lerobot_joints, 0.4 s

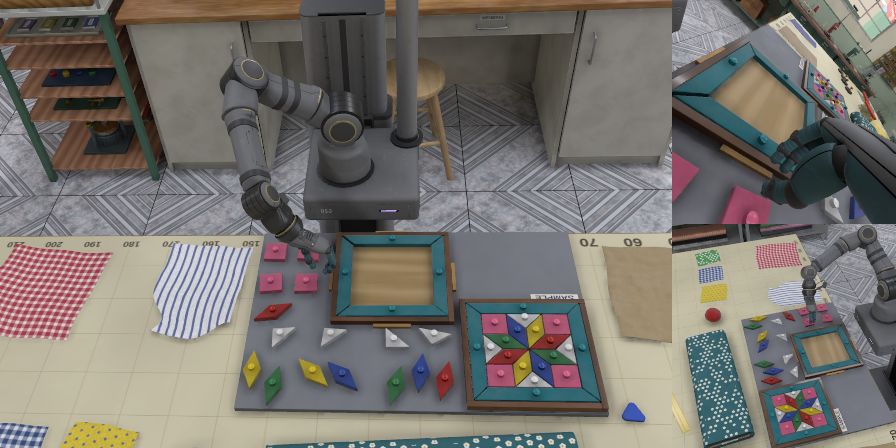R joints -97 -53 -101 111 -19 55 -77, 420 -35 70, -1 0 -100, 24 97 0, 18, tips 12 24 105, 20 55 106, 5 54 105. Torso joints 540. Base. Camera 1477 152 1270, -70 -9 -71, -6 100 -7
{"j1.pos": -96.6, "j2.pos": -53.4, "j3.pos": -100.7, "j4.pos": 111.5, "j5.pos": -18.5, "j6.pos": 54.5, "j7.pos": -76.8, "grip.pos": 23, "thumb_x.pos": 12.3, "thumb_y.pos": 23.7, "thumb_z.pos": 104.8, "index_x.pos": 20.3, "index_y.pos": 54.7, "index_z.pos": 105.6, "middle_x.pos": 4.9, "middle_y.pos": 54.4, "middle_z.pos": 105.1, "t1.pos": 539.5, "forward.pos": 0.0, "left.pos": 0.0, "turn_left.pos": 0.0}

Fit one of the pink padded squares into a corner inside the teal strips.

{"j1.pos": -96.8, "j2.pos": -57.3, "j3.pos": -104.4, "j4.pos": 106.8, "j5.pos": -21.1, "j6.pos": 57.0, "j7.pos": -81.4, "grip.pos": 23, "thumb_x.pos": 12.4, "thumb_y.pos": 23.4, "thumb_z.pos": 104.8, "index_x.pos": 20.2, "index_y.pos": 54.8, "index_z.pos": 105.5, "middle_x.pos": 4.9, "middle_y.pos": 54.5, "middle_z.pos": 105.0, "t1.pos": 539.5, "forward.pos": 0.0, "left.pos": 0.0, "turn_left.pos": 0.0}
